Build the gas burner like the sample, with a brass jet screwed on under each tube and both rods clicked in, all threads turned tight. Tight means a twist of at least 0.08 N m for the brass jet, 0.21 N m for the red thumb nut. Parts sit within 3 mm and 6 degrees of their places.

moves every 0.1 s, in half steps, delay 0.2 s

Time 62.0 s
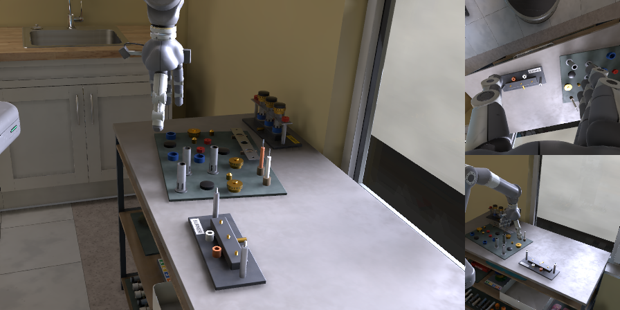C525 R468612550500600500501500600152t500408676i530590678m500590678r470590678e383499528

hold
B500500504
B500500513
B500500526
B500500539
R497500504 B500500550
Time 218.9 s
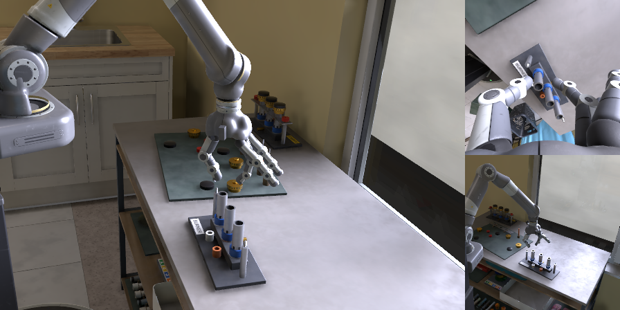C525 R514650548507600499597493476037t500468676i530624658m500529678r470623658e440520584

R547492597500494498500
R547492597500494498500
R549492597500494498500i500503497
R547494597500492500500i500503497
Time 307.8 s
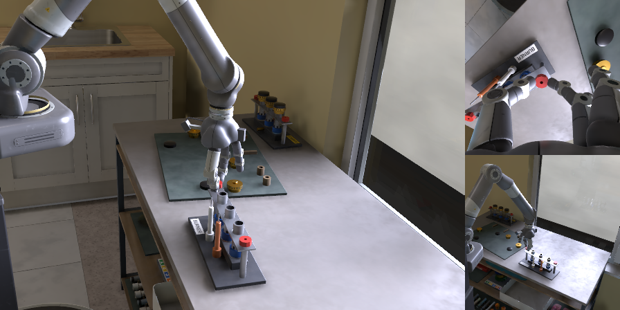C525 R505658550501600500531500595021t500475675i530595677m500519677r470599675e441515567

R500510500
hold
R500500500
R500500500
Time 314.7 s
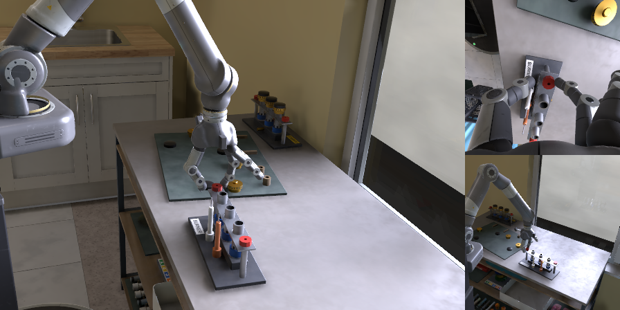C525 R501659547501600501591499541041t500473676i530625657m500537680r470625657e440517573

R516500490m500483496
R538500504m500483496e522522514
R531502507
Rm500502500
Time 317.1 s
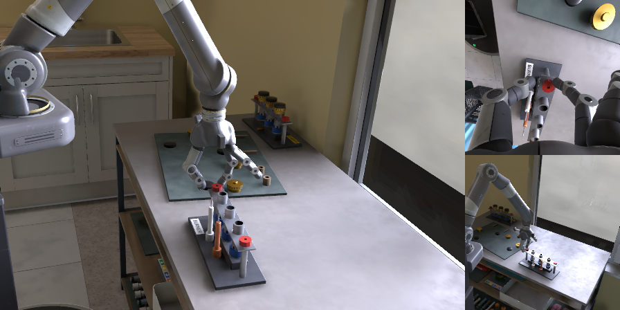C525 R501660549501600501591499541037t500473676i530625657m500534680r470625657e440517574

R497502471m500485497
R516502490t500499500m500483496
R539500506m500484496
R548500516m500490497e523524520
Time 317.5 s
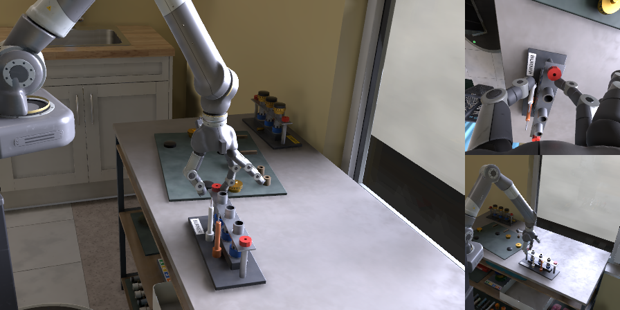C525 R502660543500600501592499540032t500473676i530625657m500528678r470625657e442518572

R541500521m500501500
R516500525m500506501
R493500529m500507502
R489500541t500501500
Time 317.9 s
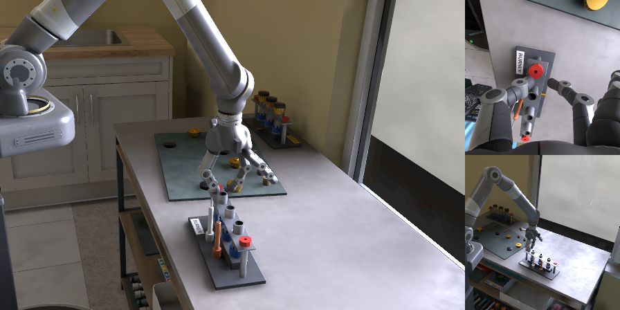C525 R510660547500600500592500540028t500471676i530625657m500522677r470625657e446522575

R496500552
R504502549t500508499
R506504537t500513498
R486502514t500516497
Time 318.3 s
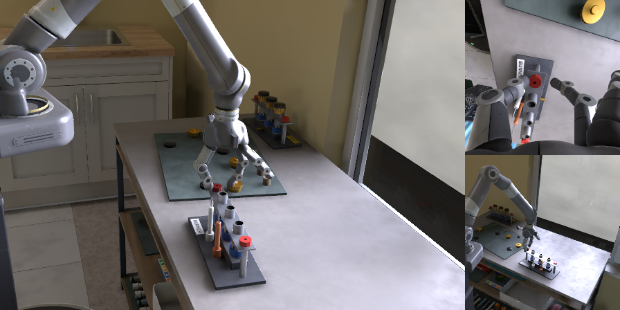C525 R508660555499600500592501540042t500461678i530625657m500526678r470625657e443521579

R459500493t500515497
R449498477
R458498471t500499500
R487500469t500496501
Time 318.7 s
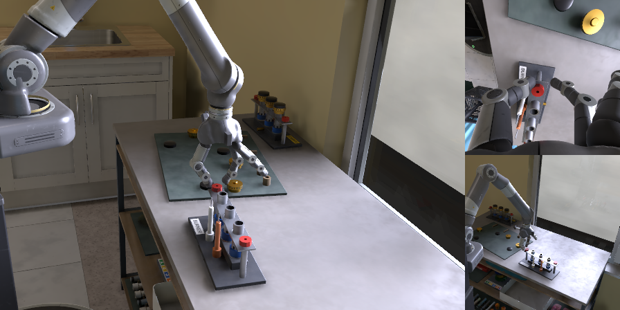C525 R501660555500600500591500540026t500477675i530625657m500526678r470625657e439517578

R509502471t500495501
R512500463m500498500
R505502456m500495499
R497502459m500490498
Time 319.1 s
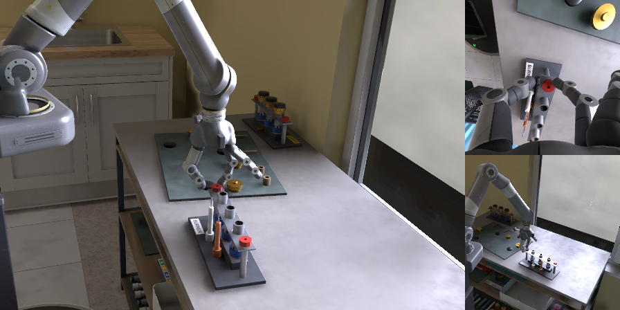C525 R501660549501600501591499541038t500473676i530625657m500534679r470625657e440516575

R494502473m500485497
R516502490m500483497
R540502504m500483496
R550500516
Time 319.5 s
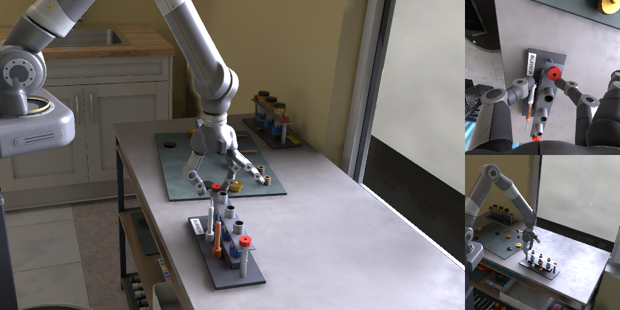C525 R502660543500600500592499540032t500472676i530625657m500528678r470625657e442518572

R541500521m500502500
R514500527m500506502e502510523
R493500531
R489500541m500504501
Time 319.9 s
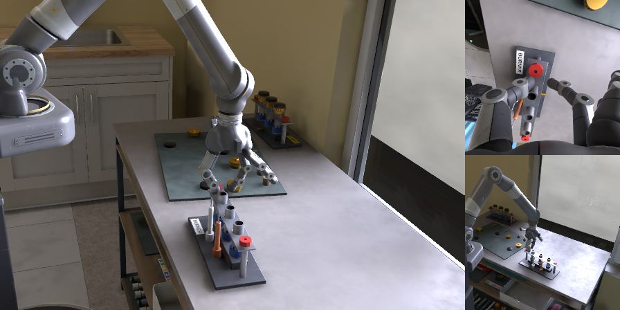C525 R510660547500600500592500540027t500472676i530625657m500522677r470625657e445521575

R496500550
R504502551t500508499
R506504539t500513498
R485504516t500515497
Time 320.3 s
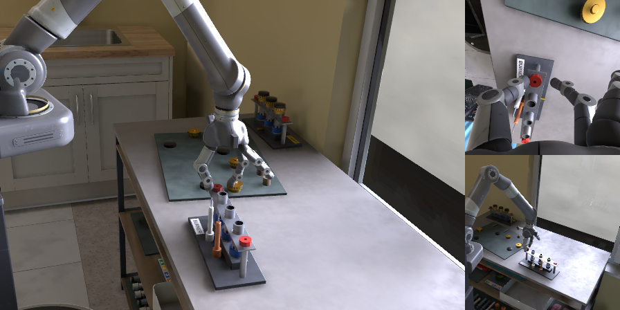C525 R508659554499600500592501540041t500461678i530625657m500526678r470625657e443521579

R459502491t500514497
R449498477t500507498
R458498471t500499500
R487500469t500496501
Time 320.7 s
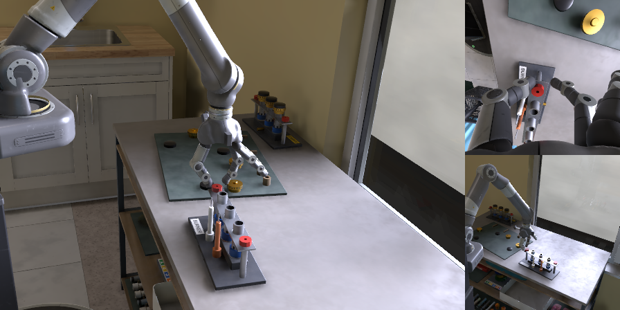C525 R501660555500600500591500540027t500476675i530625657m500526678r470625657e439517578

R509500469
R514500464t500497501
R505502456m500495499
R494502461m500490498
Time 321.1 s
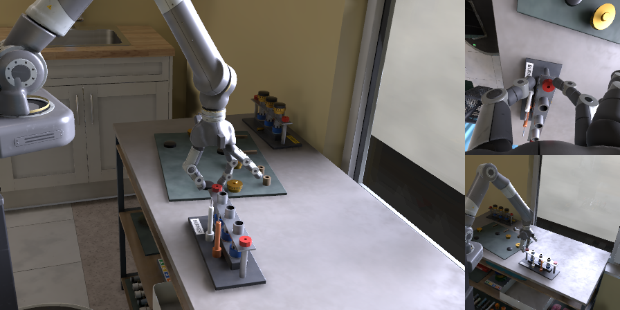C525 R501660549501600501591499541038t500473676i530625657m500534679r470625657e440517575

R494502473m500486498
R516502488m500483497
R536502502m500482496
R531500507m500487497
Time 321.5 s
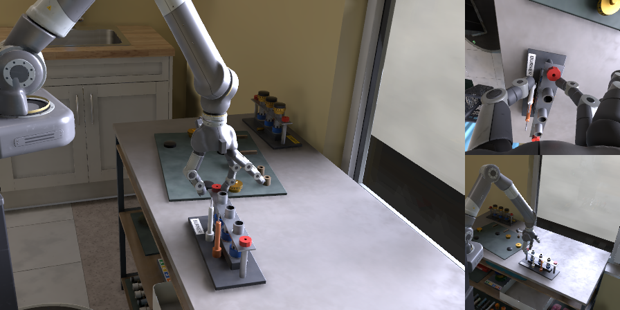C525 R502660543501600500592499540034t500472676i530625657m500530679r470625657e442518572

R513500504m500501500
Rm500505501
Rm500507502
R499500504
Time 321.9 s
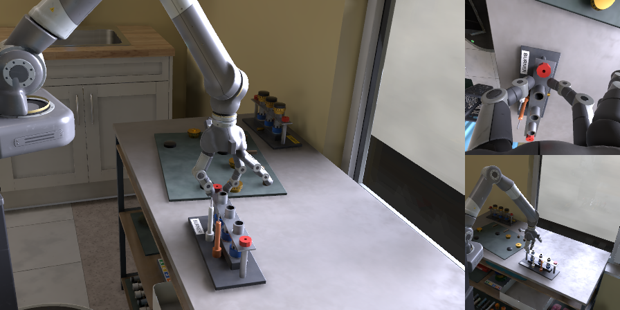C525 R506660544500600500592500540026t500472676i530625657m500522677r470625657e444520573

R492502521
R486504538500494500500m500501500
R489502531500462500500
R496500512500428500500e497492483
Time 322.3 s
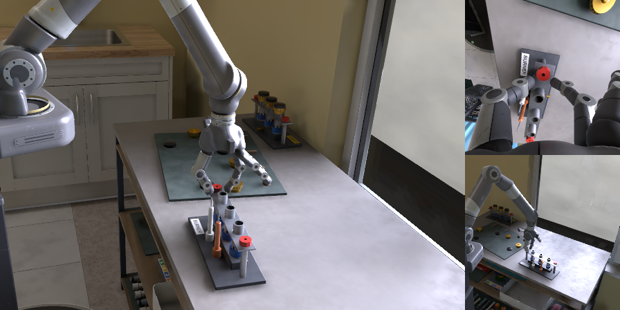C525 R505660548500600500591500542030t500472676i530625657m500526678r470625657e443519575

R500500498500416500500e499492471
R500500498500412500500
R500500500500412500500
R500500500500420500500
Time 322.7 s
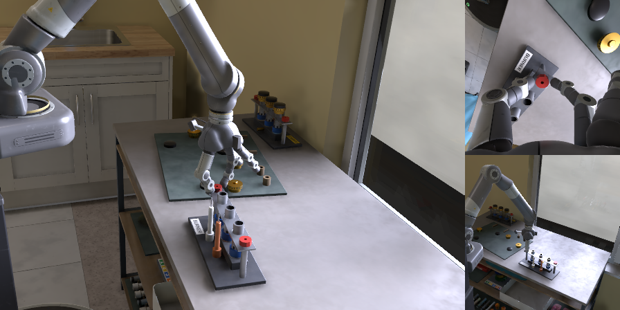C525 R504660550500600500551500586031t500472676i530625657m500526678r470625657e442517569

R500500500500450500500
hold
R500500500
hold
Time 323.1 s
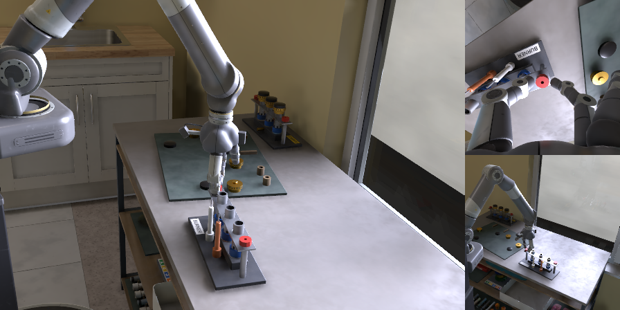C525 R504661550500600500514500599031t500472676i530625657m500526678r470625657e442516564

R500500498500500500500t500505500m500496500
Rm500495500
Rt500505500m500495500
Rt500505500m500495500
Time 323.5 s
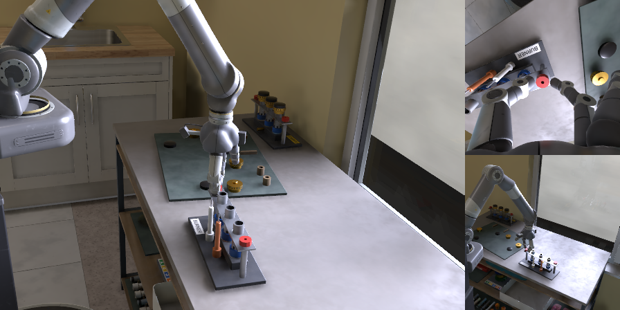C525 R504661549500600500514500599025t500475676i530625657m500523678r470625657e442516564

Rt500505498i500499501m500493497r500499501
Rt500513495i500494505m500480492r500495505
Rt500521490i500493506m500468484r500493506
Rt500523490i500492506m500465483r500493506
R500498502500504500500t500523490i500492506m500465483r500492506
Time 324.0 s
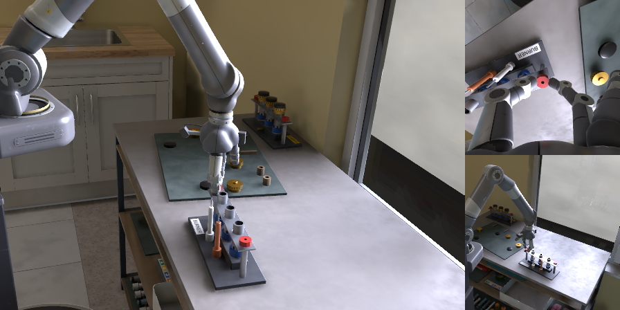C525 R504661549500600500514500599020t500478675i530620661m500521678r470621660e442516564

R500498502500518500500i500492506r500492506
R500498500500534500500i500492505r500492506
R500498500500542500500i500492505r500492505
R500498502500544500500i500492505r500492505
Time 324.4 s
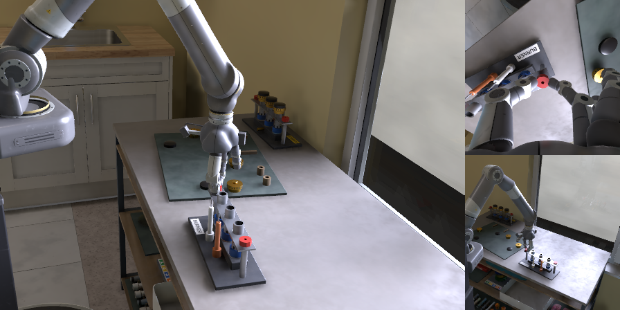C525 R504661549500600500527500596019t500478675i530611667m500521677r470612667e442516565

R500498502500544500500i500492505r500492505
R500498502500544500500i500492505r500492504e500504524
R500498500500544500500i500493504
R500498500500544500500
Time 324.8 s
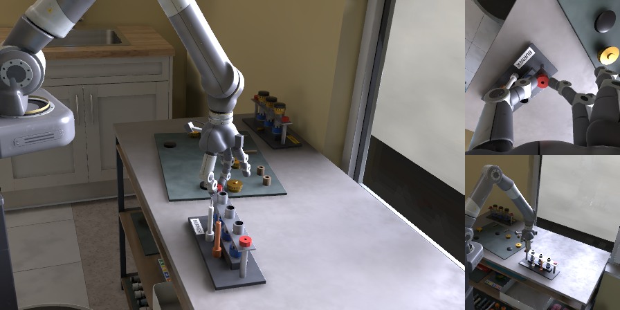C525 R504661549500600500557500582019t500478675i530602673m500521677r470603673e442517569

R500498502500544500500r500495502
R500498502500544500500
R500498502500544500500
R500498500500544500500
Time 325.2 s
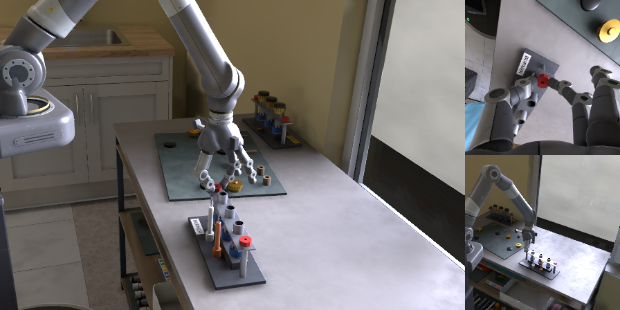C525 R504661549500600500581500559019t500478675i530598675m500521677r470596675e442518573

R500498502500544500500
R500498502500544500500
R500498502500544500500
R502498500500546500500e499510528
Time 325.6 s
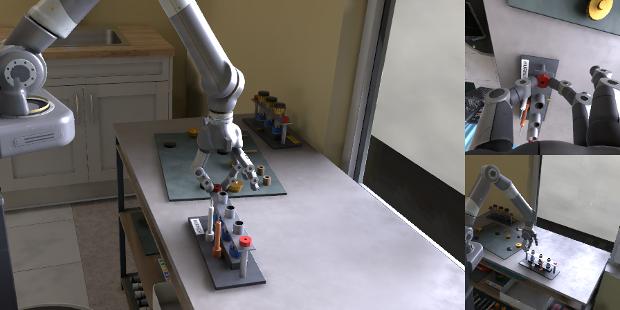C525 R504661549500600500595500530019t500478675i530598676m500521677r470595676e443519577

R502498500500546500500
R502498500498542500500
R502498500500528500500
hold
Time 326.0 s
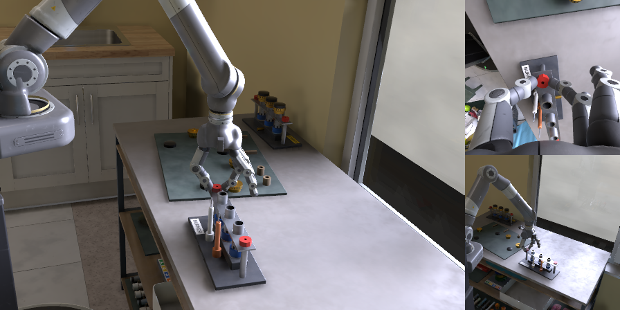C525 R504661549500600500600500498020t500478675i530598676m500521678r470595676e443522582

hold
Rt500518493i500499500m500473488
Rt500506498m500490497
R500496500t500499500i500501500m500501500
Rt500498500i500501500m500502500
R500498500t500497500m500503500
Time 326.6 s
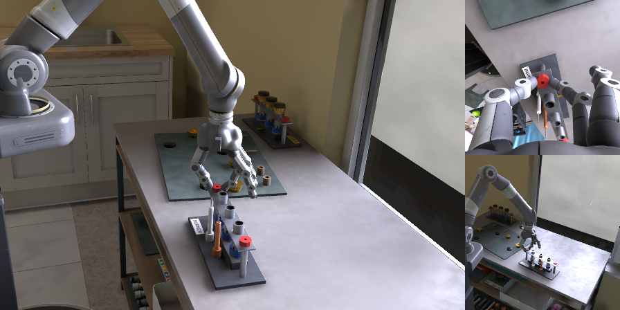C525 R504660549500600500600500494022t500477676i530596676m500521678r470595676e443522582

hold
Rt500501500i500519488m500497500r500523486
Rt500501500i500527481m500495500r500529481
Rm500495500
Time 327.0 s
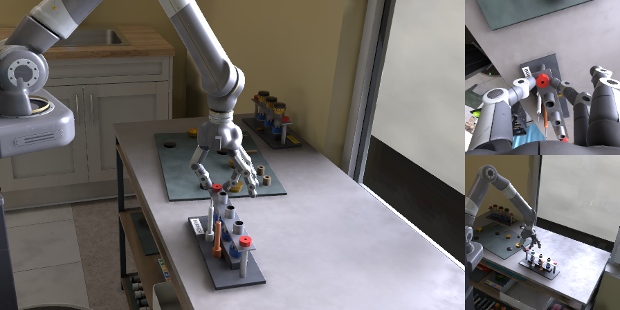C525 R504660550500600500600500493028t500474676i530598675m500524678r470596676e442521582

Rt500503499i500512490m500496498
Rt500512496i500499500m500483493r500500501
Rt500521492i500492506m500471486r500494505
R500500500500502500500t500523490m500466483r500492506
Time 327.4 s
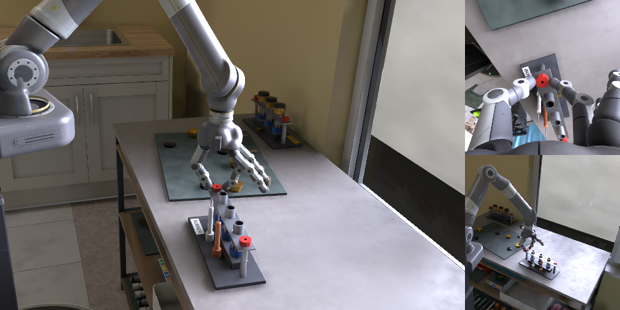C525 R504660550500600500600500493024t500475676i530623658m500522678r470623658e442521582

R500500500500516500500i500492506r500492506
R500500500500532500500t500522491i500492505m500466484r500492506
R500500500498534500500i500492505r500492505
R500500500498524500500i500492505r500492505
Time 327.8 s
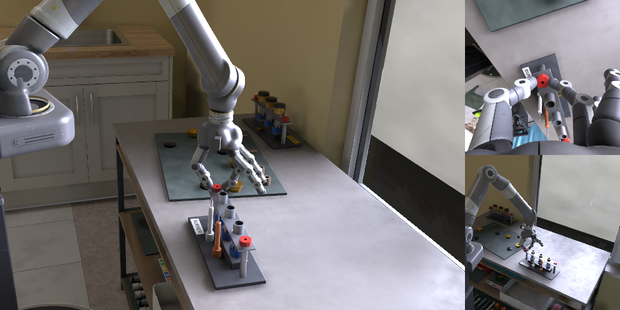C525 R504660550500600500599500485021t500477675i530614665m500521677r470615664e443522584

R500500500500518500500i500493504r500492505
R498500498500516500500i500494504r500492505
R499502496500516500500i500494504r500492505
R499502496500516500500i500495503m500465483r500492504
